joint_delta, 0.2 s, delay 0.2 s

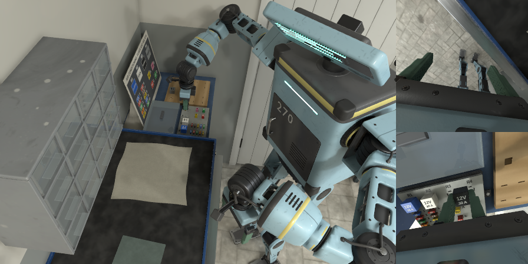R joints 47 92 -72 112 78 -60 54, 273 -505 67, -1 0 -100, -51 -86 1, 27. L joints 95 46 -84 111 90 -95 65, 415 208 251, 0 0 -100, 0 -100 0, 110. Torso joints 518. Base. Camera 727 544 1098, -31 -61 -73, -91 41 5

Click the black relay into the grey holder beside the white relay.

R495467504523465488557473 B500500500
